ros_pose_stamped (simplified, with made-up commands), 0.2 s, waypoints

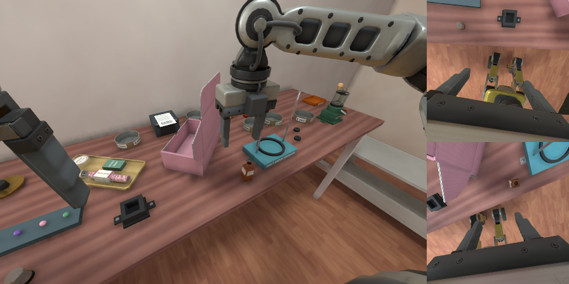R 373 -184 236, 0 0 -100, 0 -100 0, 68. L 249 128 317, 0 0 -100, 0 -100 0, 110. Base. Camera 121 -29 449, 74 -26 -62, -33 -94 0
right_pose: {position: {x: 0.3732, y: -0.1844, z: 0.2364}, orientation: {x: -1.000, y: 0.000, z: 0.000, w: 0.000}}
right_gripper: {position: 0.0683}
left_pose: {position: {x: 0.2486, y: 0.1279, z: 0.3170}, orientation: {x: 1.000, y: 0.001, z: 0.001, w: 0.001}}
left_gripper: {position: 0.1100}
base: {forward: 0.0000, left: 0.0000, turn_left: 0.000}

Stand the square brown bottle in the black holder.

right_pose: {position: {x: 0.3896, y: -0.2102, z: 0.2034}, orientation: {x: -1.000, y: 0.004, z: 0.000, w: 0.000}}
right_gripper: {position: 0.0595}
left_pose: {position: {x: 0.2488, y: 0.1278, z: 0.3170}, orientation: {x: 1.000, y: 0.001, z: 0.000, w: 0.001}}
base: {forward: -0.0001, left: -0.0001, turn_left: 0.000}
